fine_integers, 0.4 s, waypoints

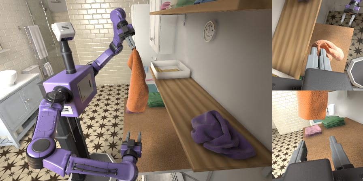R 501 -280 1089, 0 100 -3, 100 0 0, 49. L 474 -6 1490, 46 -45 -77, -89 -28 -37, 6. Base. Camera 597 -817 1647, -12 87 -47, 99 12 -3
50140,-27976,108861,-12296,-12361,-11915,4889,47376,-555,148996,22289,-18548,10535,598,0,0,0

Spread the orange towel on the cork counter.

50145,-27976,108858,-12294,-12361,-11916,4889,47361,-557,149011,22257,-18580,10536,491,8,0,0
